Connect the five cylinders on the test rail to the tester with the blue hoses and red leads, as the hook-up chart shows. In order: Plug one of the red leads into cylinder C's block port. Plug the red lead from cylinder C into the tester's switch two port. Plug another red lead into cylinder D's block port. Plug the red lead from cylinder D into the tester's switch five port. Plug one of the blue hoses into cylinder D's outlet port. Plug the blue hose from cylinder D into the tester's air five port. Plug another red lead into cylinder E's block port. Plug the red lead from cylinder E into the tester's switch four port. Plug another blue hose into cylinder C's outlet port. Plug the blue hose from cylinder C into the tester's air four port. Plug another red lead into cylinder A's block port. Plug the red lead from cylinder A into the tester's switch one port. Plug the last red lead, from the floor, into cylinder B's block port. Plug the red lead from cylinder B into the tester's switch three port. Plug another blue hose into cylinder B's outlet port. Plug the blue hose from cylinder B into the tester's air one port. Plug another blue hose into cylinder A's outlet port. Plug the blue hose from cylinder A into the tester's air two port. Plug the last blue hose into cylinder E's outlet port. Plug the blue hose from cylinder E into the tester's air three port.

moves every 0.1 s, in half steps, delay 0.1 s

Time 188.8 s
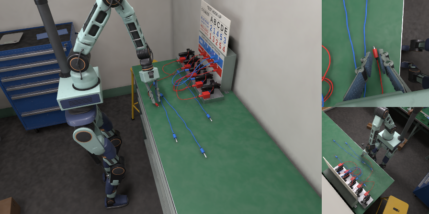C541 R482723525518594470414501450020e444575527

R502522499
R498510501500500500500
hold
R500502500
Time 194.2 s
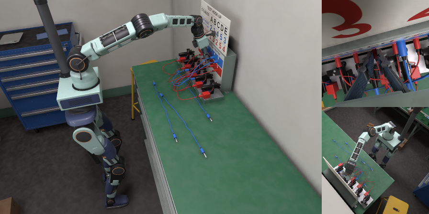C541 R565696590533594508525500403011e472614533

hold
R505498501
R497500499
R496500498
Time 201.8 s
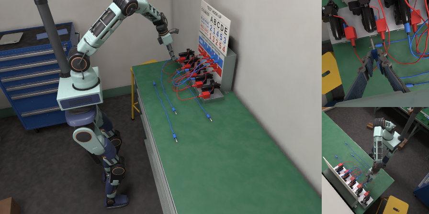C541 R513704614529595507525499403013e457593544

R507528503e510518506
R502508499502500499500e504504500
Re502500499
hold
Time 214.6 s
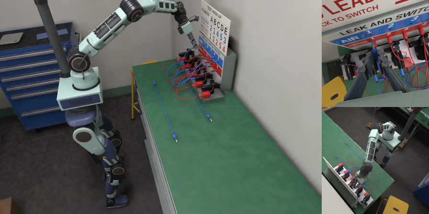C541 R548681614543590510523500403014e460597544

R511498503
R514500503
R514500503
R511500503
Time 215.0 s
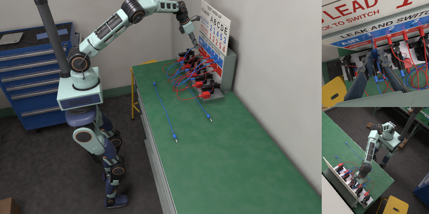C541 R550681614542590510523500403014e462600545

R509500504
R505500501
hold
hold
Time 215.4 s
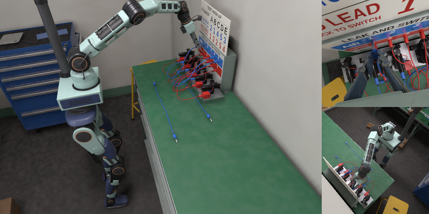C541 R551681615542590510523500403014e462602546

R510498501
R519498505
R522498506
R522498506
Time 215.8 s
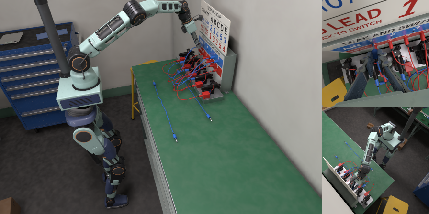C541 R553681615541591509523500403014e463604547

R525498506
R526498505
R529496506
R532496507
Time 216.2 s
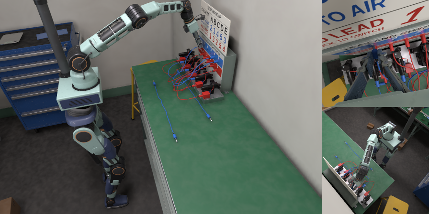C541 R555681616540591509523499403014e464608550

R526496505
hold
R515496502
hold
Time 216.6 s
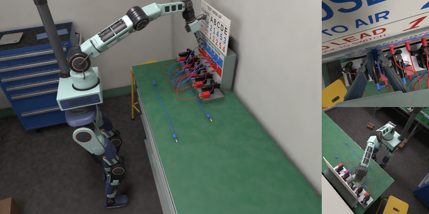C541 R558681616540591509523499403014e465611552

hold
hold
hold
R505498501
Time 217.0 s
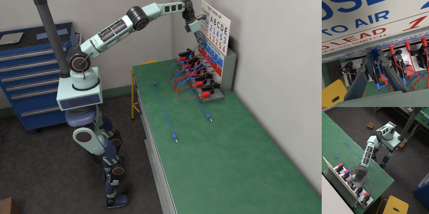C541 R558681616540591509523499403014e465611552

R497500499
R495500499
hold
hold
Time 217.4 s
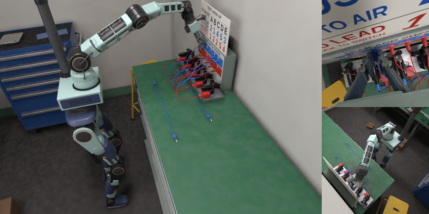C541 R558681616542590510523500403014e465608550

R495498499500500500510
R495498499500500500507
hold
R500500500
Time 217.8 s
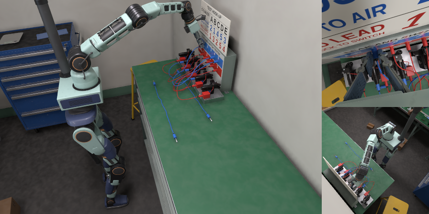C541 R557681616542590510523500403021e464607549

hold
hold
hold
R489482497500500500496
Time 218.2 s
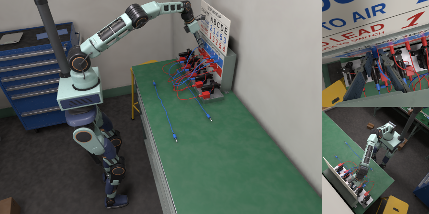C541 R557681616542590510523500403021e464608549

R473466493499498503500e492468479
R439460483498492508500e483446459
R408472471497484514504e473428444
R390484463495476515500e467426433
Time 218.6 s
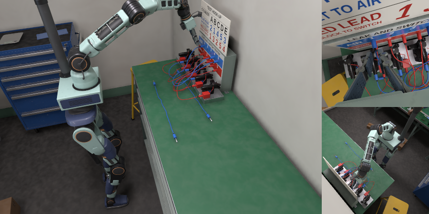C541 R545674613537592511529500404020e460596541

R382498458493468516500e469434428
R390522452494458513500e474450425
R405542450496448509500e480464423
R414554449497444507500e489480423
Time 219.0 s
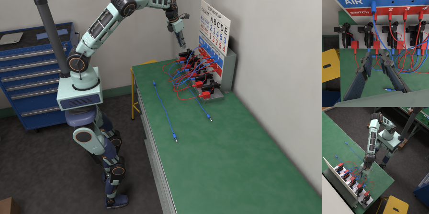C541 R521678603526595517557499418021e453583525

R419558450499442503500e497492425
R425558452499442503500e501504427
R426558451499442503500
R427558452499442503500
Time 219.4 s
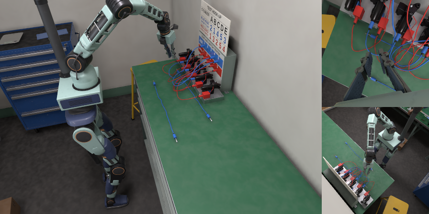C541 R504691592516596525586499449021e452583509

R425560452499442503500
R425558452499442503500
R427558452499444503500e518540436
R430560453499446503500
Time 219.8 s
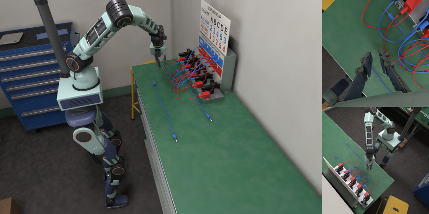C541 R488704582503596528600499491021e455589495

R439558460501452502500
R458554472500468500500
R481542488498486501500
R493524497
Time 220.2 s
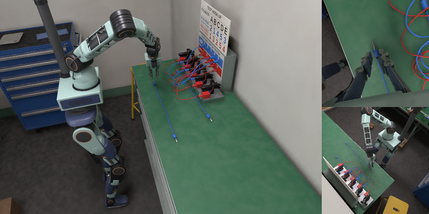C541 R478715576496596528599500516021e458595490

hold
R500500500500500500500
hold
R500504500
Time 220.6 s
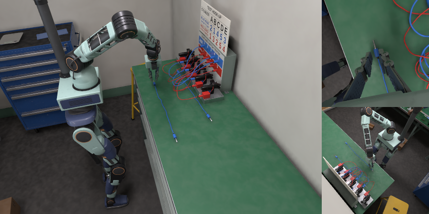C541 R478716576495596528599500517021e459596490

R502524499
R502544499500498500500
R502546499
R500536500
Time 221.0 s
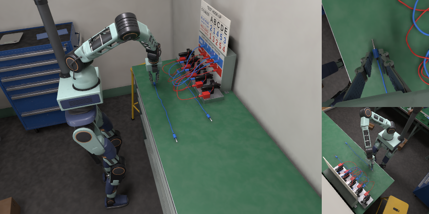C541 R478724576495596528598500518021e462600493

R500518500502500499500
R500506500
Re502504496
R500502500498500501490
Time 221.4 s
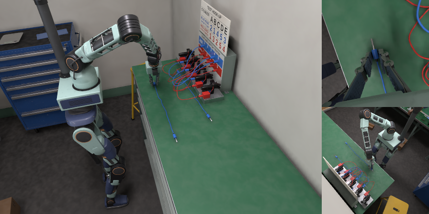C541 R478726576495596529598500518021e463601493

R500502500498500501490
R500502500500500500490
R499500498500500500485
R499500498500500500500
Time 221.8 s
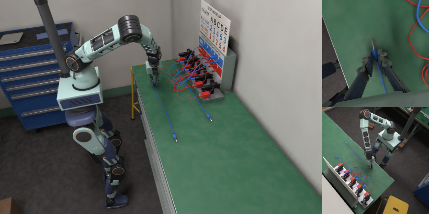C541 R478726575495596528598500518014e463601493

hold
hold
hold
R501480502
R501458506500504500500
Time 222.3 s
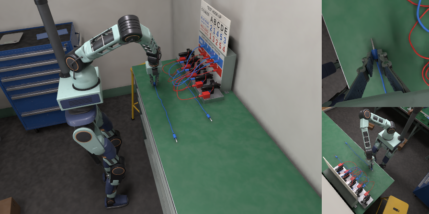C541 R478726575495596528598500518014e463600492

R509448527500518500500
R518450554500536500500
R525458573500546500500
R527466581500552500500e488462586
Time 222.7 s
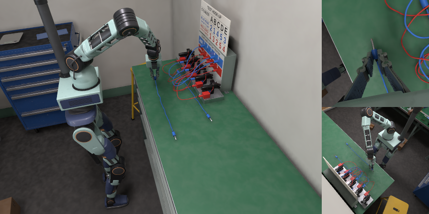C541 R481716581499596529600500504014e459593497

R527472581500552500500
R529472580502552499500
R528470579502554499500
R526470580501554497500
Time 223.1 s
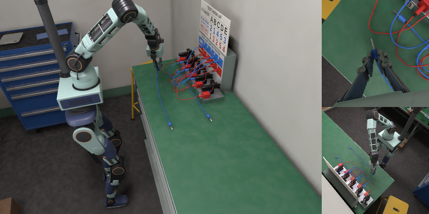C541 R488709601511596527592500460014e455585522

R527472581499554498500
R529470583500554500500
R526472580502554499500e484510579
R528474579501554497500e487520580
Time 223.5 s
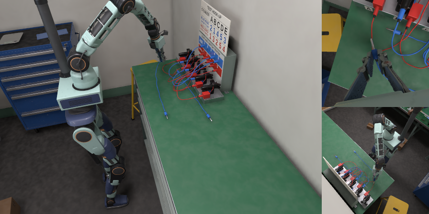C541 R493703617520596521572500430013e452584537

R530478582501554497500
R531490579499552498500
R538526564501540497500
R541558545501528497500
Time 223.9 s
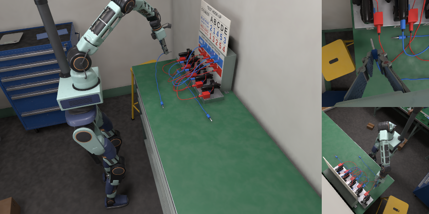C541 R500698635527596511538499408013e450591555

R532560527502516499500
R521542516502508499500
R510520506
hold
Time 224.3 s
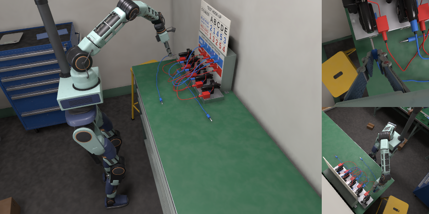C541 R507709642529595507524500403013e452604566

hold
hold
hold
R508498498
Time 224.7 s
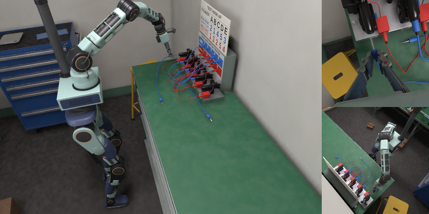C541 R507710642529595507524500403013e453604566

R514498496500502500500
R513500499
R511500503
R511500503
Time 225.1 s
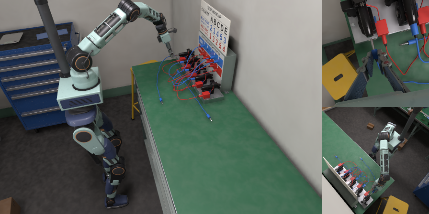C541 R509710642529595507523500403013e454606566

R511500503
hold
hold
R502500499
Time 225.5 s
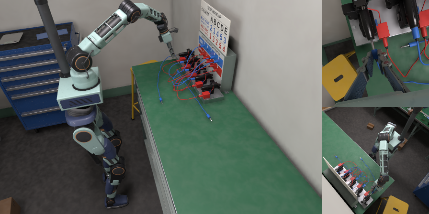C541 R511710642529595507523500403013e454607567

hold
hold
R510500501
R520500502
R523498503
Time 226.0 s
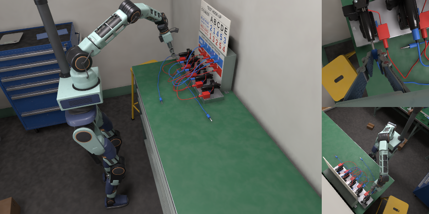C541 R513709643529595506523499403014e454608567

R523498503502500499500
R525498504
R525498504
R533498504
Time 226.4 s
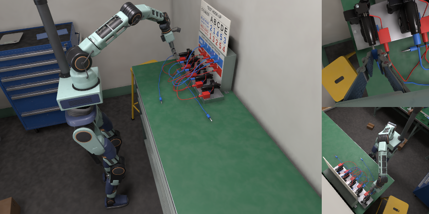C541 R515709643528596507523500403013e456611568

R536498506
R530498503
R522498501
hold
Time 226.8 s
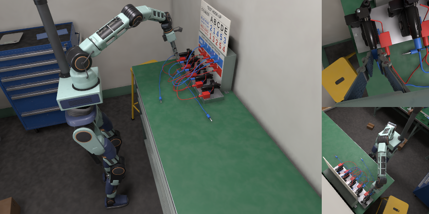C541 R517709644528596507524500403013e456613568

hold
R509500499
R497500499
R495500499
R495500499
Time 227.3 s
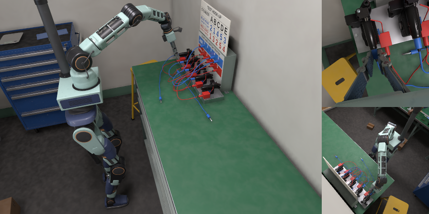C541 R517709644529595507523500403013e456611568

hold
hold
R500498500500500500500
hold
hold
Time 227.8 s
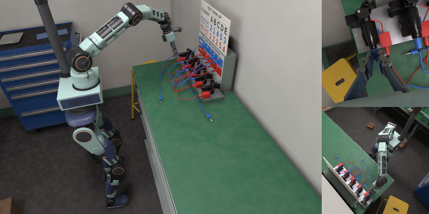C541 R517709644530595507523500403013e455611568

hold
R497500499500500500510
R497500499500500500507
hold
hold
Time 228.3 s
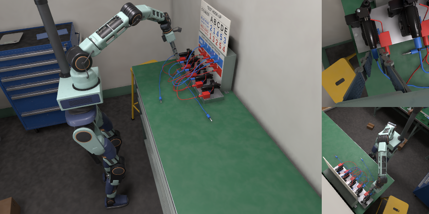C541 R517709644530595507523500403024e455611568

R500500500
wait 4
R502500499
hold
hold
hold
R487482498500500500496
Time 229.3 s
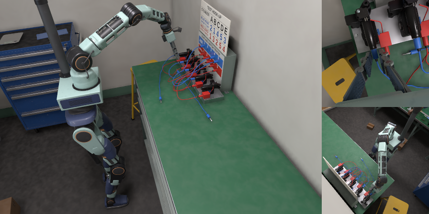C541 R517709644530595507523500403021e455611568

R474458495
R463428492501500495500
R457412482501504490504
R454424450501520490500
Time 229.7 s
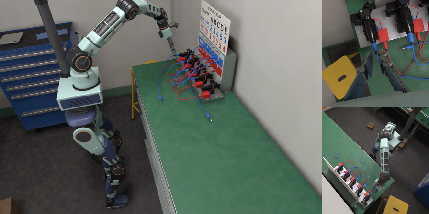C541 R510696642534594508522500403017e449597564

R459452415500536493500
R471490392498548497500e462440467
R477518383498556501500e475462473
R481530379498558501500e481472479
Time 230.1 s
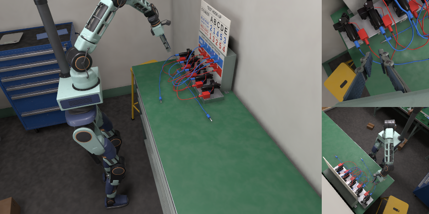C541 R502691620538592497489501401021e439582556

R481530379498558501500
R479530375498558501500
R480530380498558501500
R480530380498558501500
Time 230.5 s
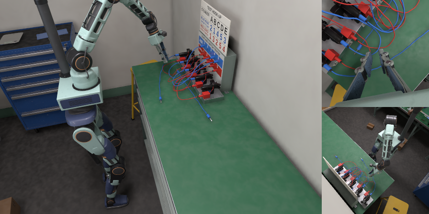C541 R498697597535592484454501411021e436578553

R479528378498558504500
R480528380499558503500
R479528382498556501500e509496476
R479528382498556501500
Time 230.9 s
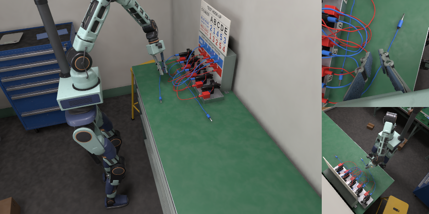C541 R493704568522593469417501444021e435575547

R480528380498556501500
R480530388498552501500
R481534402498548501500
R488536437500530500500
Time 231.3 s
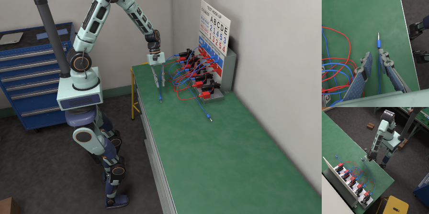C541 R488711543508593463402500481021e439575543

R494534471500514500500
R499520494
hold
hold
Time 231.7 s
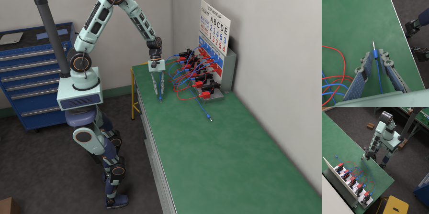C541 R487716539505593463401500487021e441577543

hold
R504522500499504498500
R507544500499510498500
R506548499498508501500
R503538501e526526508
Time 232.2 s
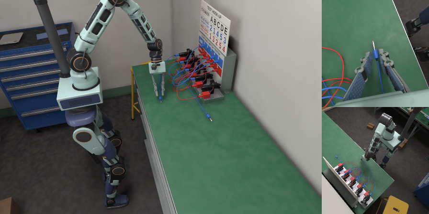C541 R488722539504592462400501491021e446583547

R500520500
hold
hold
R500500500500500500479
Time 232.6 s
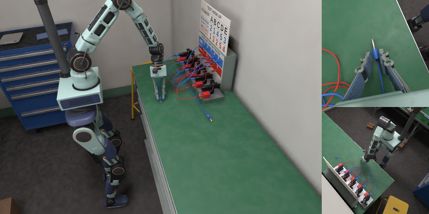C541 R488726539504592462400501492021e448584547

hold
hold
hold
hold
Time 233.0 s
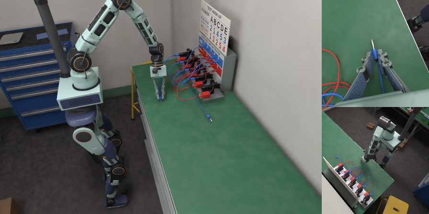C541 R488726539504592462400501492014e448584547

hold
hold
hold
R499478505
R500454516500496500500
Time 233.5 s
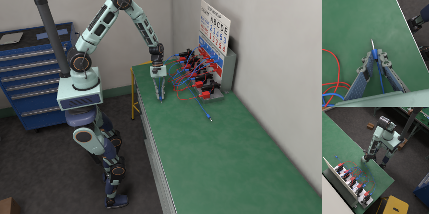C541 R488725539504592462400500492013e447583546

R511438533500480500500
R524434548500462500500
R535436558500450500500
R540440560500444500500
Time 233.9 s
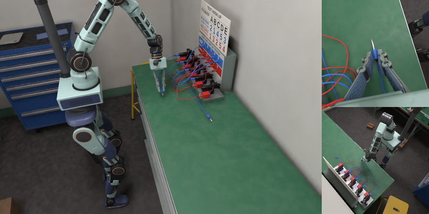C541 R492711548512592464404501472013e439576544

R542446559500444500500
R543446561500444500500
R541446562500442500500
R541444562501442497500
